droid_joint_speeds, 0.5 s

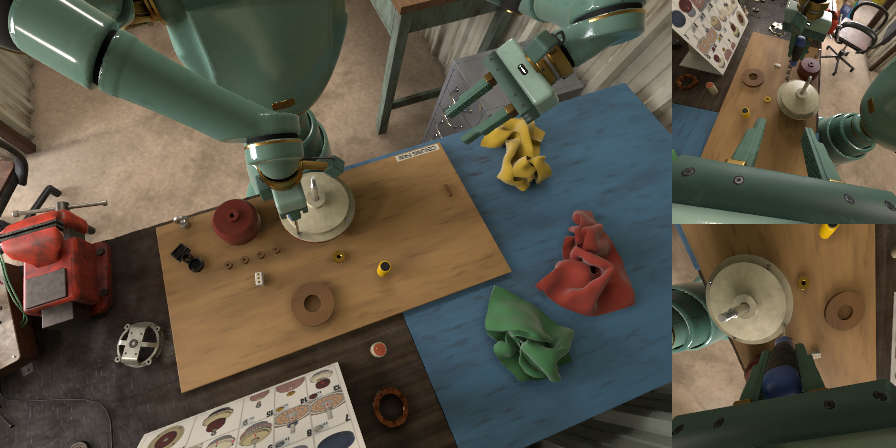R joints 134 10 -134 97 145 -65 172, 484 -64 219, 0 1 -100, 100 -4 0, 29. L joints 84 57 -51 92 155 -109 -16, 502 237 359, -1 -71 -70, -100 1 0, 45. Torso joints 293. Base. Camera 770 -78 801, -36 13 -93, 34 94 0

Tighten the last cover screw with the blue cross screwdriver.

[-0.28, 0.24, 0.43, 0.04, -0.29, -0.43, -1.48, 0.83, 0.00, 0.00, 0.00, 0.00, 0.00, 0.00, 0.00, 0.59, 0.000, 0.000, 0.000, 0.000]
